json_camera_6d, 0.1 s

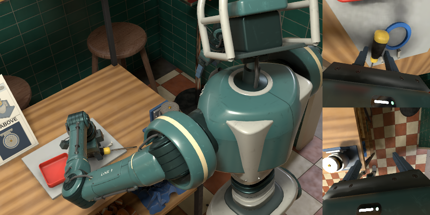R 177 -151 1566, -16 57 81, 70 -52 50, 90. L -232 160 1496, 19 55 82, -23 -78 58, 46. Base. Camera 1172, -5 -72 -69
{"right": {"position": [0.177, -0.151, 1.566], "rotation": [-0.699, -0.641, 0.317, 0.698, -0.516, 0.497], "gripper": 0.090}, "left": {"position": [-0.232, 0.160, 1.496], "rotation": [-0.955, 0.296, 0.020, -0.231, -0.784, 0.576], "gripper": 0.046}, "base": [0.000, 0.000, 0.000]}

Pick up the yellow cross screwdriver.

{"right": {"position": [0.177, -0.151, 1.566], "rotation": [-0.699, -0.641, 0.317, 0.698, -0.516, 0.497], "gripper": 0.090}, "left": {"position": [-0.231, 0.163, 1.501], "rotation": [-0.956, 0.294, 0.018, -0.231, -0.786, 0.574], "gripper": 0.046}, "base": [0.000, 0.000, 0.000]}
